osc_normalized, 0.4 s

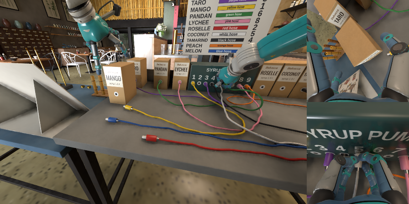R 672 -453 66, 72 -23 -66, -66 -52 -54, 12, tips 0 -5 121, 10 0 123, 0 20 123, -19 0 123. L 636 76 217, 59 -26 -76, -40 -91 0, 112, tips 0 63 123, 96 0 109, 0 -63 123, -96 0 109. Base. Head -9 28. Camera 167 -14 246, 88 -14 -46, -15 -99 0

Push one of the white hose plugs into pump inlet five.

[-0.117, 0.045, 0.034, 0.000, 0.000, 0.000, 0.49, 0.000, -0.080, 0.014, 0.048, 0.000, 0.000, 0.000, 0.033, 0.000, -0.019, 0.000, 0.000, 0.000, 0.000, 0.000, 0.000, 0.000, 0.000, -0.78, 0.000, 0.000, 0.000, 0.000, 0.000, 0.000, 0.000, 0.000, 0.000, 0.000, 0.000, 0.000, 0.000, 0.000, 0.000, 0.000, 0.000]
